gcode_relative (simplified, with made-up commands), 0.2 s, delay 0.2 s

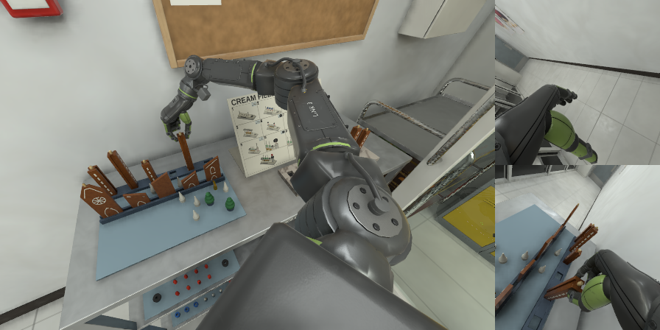R 565 -331 177, 0 0 -100, 44 90 0, 9, tips 15 30 124, 16 63 125, 7 43 67, -10 40 59, -21 40 54. L 270 482 255, 0 0 -100, -85 -53 -1, 96, tips 15 12 123, 21 -106 124, 4 -106 125, -13 -107 122, -28 -104 102. Base. Head -52 46. Camera 70 -64 566, 43 -55 -72, -79 -61 0

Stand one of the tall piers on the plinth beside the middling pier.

T1 G91 G1 X-0.9 Y0.4 Z35.1 A0.1 B0.0 C-0.5 S0.0
T1 M100 (middle) 0.0 0.0 -1.4
T1 M100 (little) -0.2 0.4 -1.1
